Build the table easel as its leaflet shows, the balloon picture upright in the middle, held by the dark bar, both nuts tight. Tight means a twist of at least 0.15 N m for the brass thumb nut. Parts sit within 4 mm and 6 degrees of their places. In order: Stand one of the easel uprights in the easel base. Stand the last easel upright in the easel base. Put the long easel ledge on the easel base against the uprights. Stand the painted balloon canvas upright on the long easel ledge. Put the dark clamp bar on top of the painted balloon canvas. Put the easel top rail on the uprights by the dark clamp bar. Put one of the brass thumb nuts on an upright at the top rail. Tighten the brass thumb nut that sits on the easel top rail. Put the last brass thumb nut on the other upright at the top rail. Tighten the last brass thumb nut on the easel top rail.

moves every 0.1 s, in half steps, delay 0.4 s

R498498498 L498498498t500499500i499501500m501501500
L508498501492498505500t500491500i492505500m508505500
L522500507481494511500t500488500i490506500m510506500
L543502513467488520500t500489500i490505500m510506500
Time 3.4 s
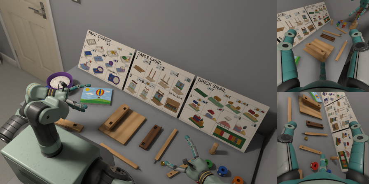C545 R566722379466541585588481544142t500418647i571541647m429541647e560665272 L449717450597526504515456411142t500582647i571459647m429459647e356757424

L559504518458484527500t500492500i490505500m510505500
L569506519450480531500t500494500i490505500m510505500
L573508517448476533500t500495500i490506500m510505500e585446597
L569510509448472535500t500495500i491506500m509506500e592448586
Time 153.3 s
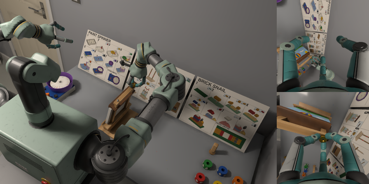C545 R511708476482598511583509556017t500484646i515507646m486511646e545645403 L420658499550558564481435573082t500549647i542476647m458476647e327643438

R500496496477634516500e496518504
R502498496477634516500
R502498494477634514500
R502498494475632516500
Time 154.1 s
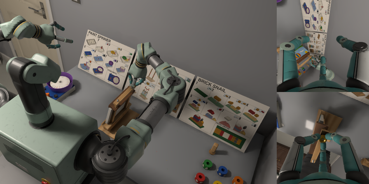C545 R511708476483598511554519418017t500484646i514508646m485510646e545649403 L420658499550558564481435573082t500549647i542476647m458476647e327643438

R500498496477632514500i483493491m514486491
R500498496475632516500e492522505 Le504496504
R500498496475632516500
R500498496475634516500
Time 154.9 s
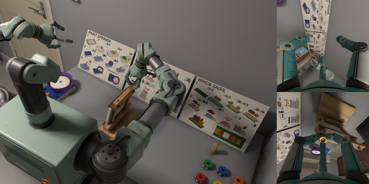C545 R511708476482598511419492442017t500484646i514508646m484509646e545653403 L420658499550558564481434573082t500549647i542476647m458476647e327642438

R500498496475632516500
R500498496477632516500t500513494i485493492
R502498496477632516500e490528505
R502498496477632516500
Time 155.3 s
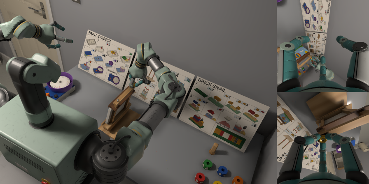C545 R511708476483598511403481516017t500484646i514508646m484509646e545656403 L420658499550558564481434573082t500549647i542476647m458476647e327643438

R502498496477626516500
R500498496483590509500
R500498496490550505500
hold
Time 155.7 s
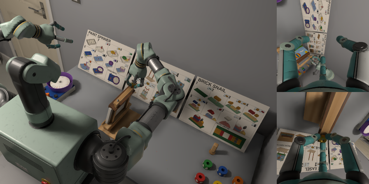C545 R511708476482598511444481580017t500484647i513508646m484509646e544660403 L420658499550558564481434573082t500549647i542476647m458476647e327642438

hold
hold
Rt500510495i489494494m511490493
Rt500503498i496498498m504497498
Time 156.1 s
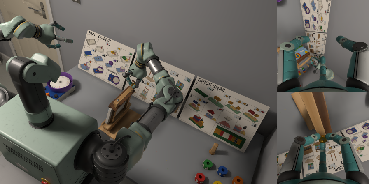C545 R511709476483598511490487599017t500484647i513508646m484509646e544662403 L420658499550558564481434573082t500549647i542476647m458476647e327642438

Rt500499500i501500500m499500500
Rt500498500i502501500m498501500
Rt500497500i503502500m497501500
Rt500496500i503502500m497502500
Rt500494500i505503500m495503500
Ri505503500m497502500
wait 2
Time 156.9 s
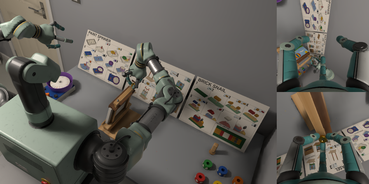C545 R511709476483598511490487599024t500480647i516510646m481510647e544662403 L420658499550558564481434573082t500549647i542476647m458476647e327642438

hold
hold
R502496496502492500500
R502496496510454495500
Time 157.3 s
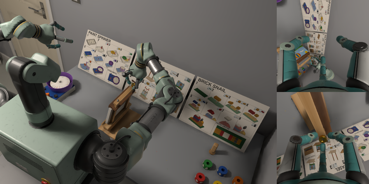C545 R511709476483598511490487599034t500475647i521513646m478512647e544662403 L420658499550558564481434573082t500549647i542476647m458476647e327642438

R502496496517410491500
R500496496523376486500
R500496496525364484500
R500496496525360484500
R502496498525360484500
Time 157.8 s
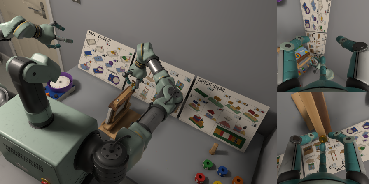C545 R511708476482598511478485596034t500475647i522513646m478512647e544661403 L420658499550558564481434573082t500549647i542476647m458476647e327642438

R502498496525358484500
R502496496527358484500
R502498496527358484500
R502496496527358484500
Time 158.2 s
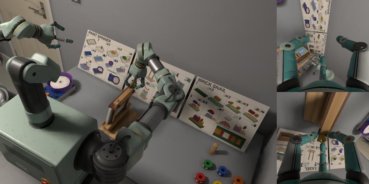C545 R511708476482598511416479550034t500475647i522513646m478512647e545657403 L420658499550558564481434573082t500549647i542476647m458476647e327642438

R500498496525360484500
R500498496525360484500
R500498496527360484500
R502496496527358484500e496492502
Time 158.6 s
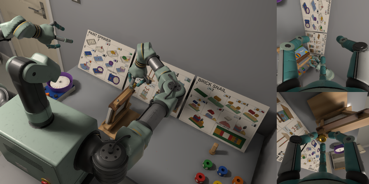C545 R511708476482598511405486470034t500475647i522513646m478512647e545653403 L420658499550558564481435573082t500549647i542476647m458476647e327642438

R502496496527358484500
R502496496525358484500
R500496496525358484500
R500496496525358484500
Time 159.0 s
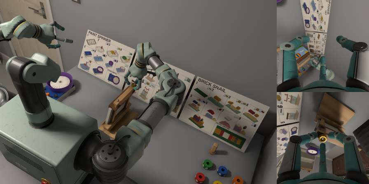C545 R511708476482598511447500415034t500475647i522513646m478512647e545651403 L420658499550558564481434573082t500549647i542476647m458476647e327642438

R500498496527358484500
R502498496527358484500
R502498496527358484500
R502498496525360484500
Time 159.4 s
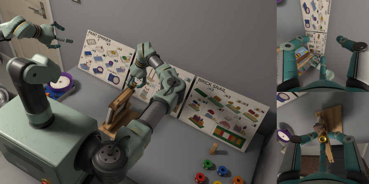C545 R511708476482598511536517408034t500475647i522513646m478512647e545648403 L420658499550558564481435573082t500549647i542476647m458476647e327643438

R500498496525360484500
R500496496525358484500
R500496496527358484500
R500496496527358484500
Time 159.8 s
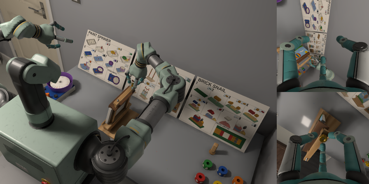C545 R511708476483598511588521458034t500475647i522513646m478512647e545647403 L420658499550558564481434573082t500549647i542476647m458476647e327643438

R502498496525358484500
R502498496523366484500
R502498496517404489500
R500498496510448495500
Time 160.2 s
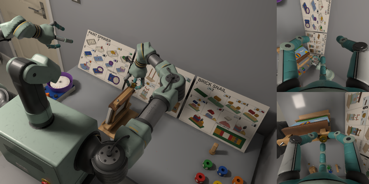C545 R511708476483598511588510547034t500475647i522513646m478512647e545644403 L420658499550558564481435573082t500549647i542476647m458476647e327643438

hold
hold
hold
hold
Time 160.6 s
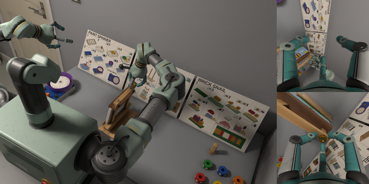C545 R511708476483598511537496593034t500475647i522513646m478512647e544643403 L420658499550558564481434573082t500549647i542476647m458476647e327643438

R502496496t500509500i493496500m508496500
R502496498500500498500t500512500i490494500m511494500
Rt500513500i490494500m511494500
Rt500503500i496497500m505497500
Rt500504497i496497497m506497496
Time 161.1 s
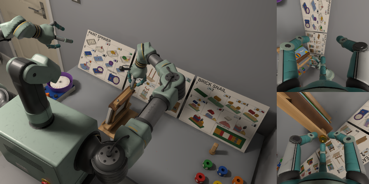C545 R511708476482598511534496594032t500476647i521512646m479512647e544644403 L420658499550558564481434573082t500549647i542476647m458476647e327643438

R502500496500508500500t500509494i489494493m512493492
R500500496492546505500t500514493i483491490m517490489
R502498496485588511500t500514493i483491490m517490490
R500496496479624515500e498514502
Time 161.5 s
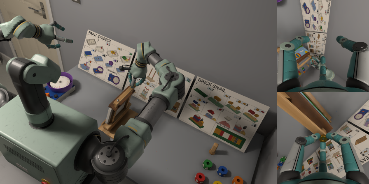C545 R511708476483598511533495594020t500483648i516509648m484509648e544643403 L420658499550558564481434573082t500549647i542476647m458476647e327643438

R502496496477636516500
R502496496475640516500
R502498496475640516500
R500498496475642516500
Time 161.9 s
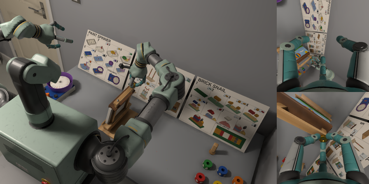C545 R511708477483598511567504574018t500484647i515509646m486509647e544644403 L420658499550558564481435573082t500549647i542476647m458476647e327643438

R500496496477642516500
R500496494475642516500
R502498496475642516500e494518506
R502498496475642516500
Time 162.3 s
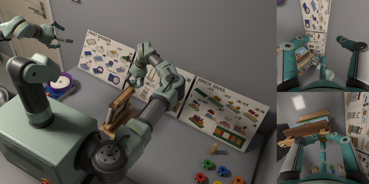C545 R511708477483598511598517502018t500484646i515509646m486509647e544646403 L420658499550558564481434573082t500549647i542476647m458476647e327642438

R502498496475640516500
R500496494475640516500
R500496496475640516500
R500498496475642516500
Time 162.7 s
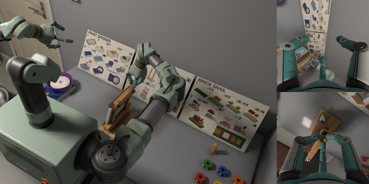C545 R511709477483598511566520428018t500484646i515509646m486509647e545648403 L420658499550558564481435573082t500549647i542476647m458476647e327643438

R500498496475642514500
R500498494475642514500e494520506
R502496494475640516500
R500496496477640516500
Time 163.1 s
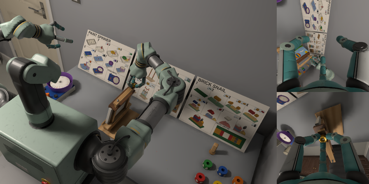C545 R511709477482598511492509401018t500484646i515509646m486509647e545650403 L420658499550558564481435573082t500549647i542476647m458476647e327643438

R502498496475640516500
R500498496475642516500
R500498496475642516500
R500498496475642516500
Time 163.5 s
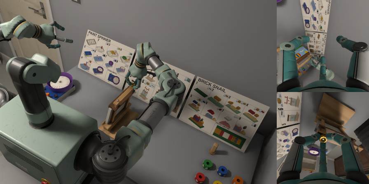C545 R511709476483598511422493438018t500484646i515509646m486509647e545653403 L420658499550558564481434573082t500549647i542476647m458476647e327643438

R500496496475640516500
R502496496475640516500i484490491m515489491e488526507
R502498496475642516500
R502498496475642516500
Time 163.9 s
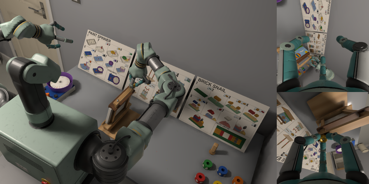C545 R511709476483598511403481516018t500484646i515509646m486509647e545655403 L420658499550558564481434573082t500549647i542476647m458476647e327643438

R500498496477634516500
R500496496485596511500
hold
hold
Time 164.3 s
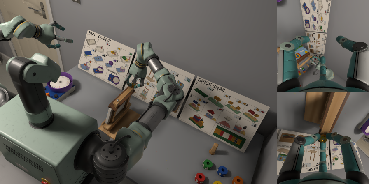C545 R511709476483598511439481577018t500484646i515509646m485508647e544658403 L420658499550558564481434573082t500549647i542476647m458476647e327642438

hold
R500496496500500500500
hold
Rt500507497i491495496m508495496
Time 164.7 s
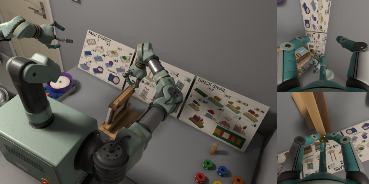C545 R511709476483598511487486598018t500484646i515509646m485508647e544662403 L420658499550558564481434573082t500549647i542476647m458476647e327642438

Rt500499500i499500500m501500500
Rt500498500i501501500m499501500
R502498496t500498500i502501500m498501500
Rt500497499i503502499m497502499
Rt500493500i506503500m494503500
Rt500494500i505503500m495503500
Ri503501500
hold
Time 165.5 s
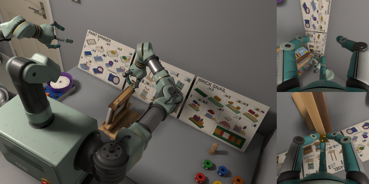C545 R511709476483598511487487598023t500481647i518510647m483510647e544662403 L420658499550558564481434573082t500549647i542476647m458476647e327642438

hold
R500496496
hold
R500494496504476498500
R500494496511434491500
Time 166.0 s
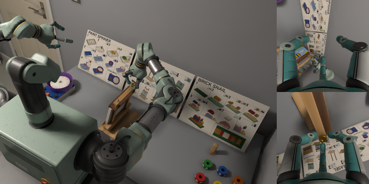C545 R511709476483598511487487598034t500475647i522512646m478512647e544662403 L420658499550558564481434573082t500549647i542476647m458476647e327642438

R502496496519394487500
R502498496523370484500
R502498496525364486500
R500496496525362486500
R502496496523362484500
R502496496525360484500
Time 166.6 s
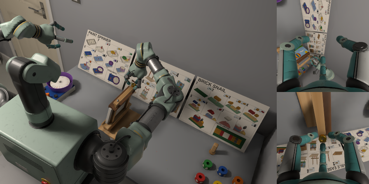C545 R511708476483598511451482585034t500475647i522512646m478513647e544659403 L420658499550558564481434573082t500549647i542476647m458476647e327642438

R502498496525360484500
R500498496525360484500
R500496496525362484500
R500496496525362484500
